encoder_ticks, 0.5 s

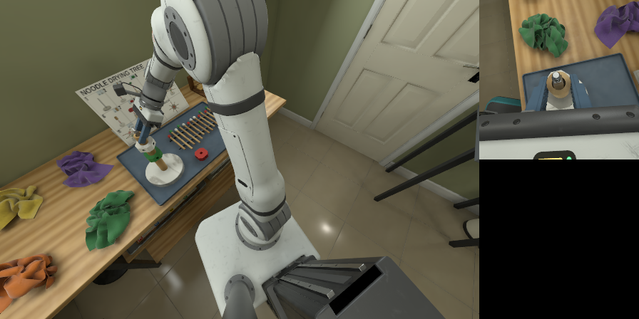R joints -13 16 110 48 64 64, 483 247 247, -15 65 -74, 98 22 0, 31. Torso joints 505. Base. Camera -15 117 674, 48 -26 -84, -47 -88 0
1905,2228,3301,2596,2778,2775,31,505,0,0,2048

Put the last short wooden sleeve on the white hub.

1906,2228,3302,2597,2779,2773,71,505,0,0,2048
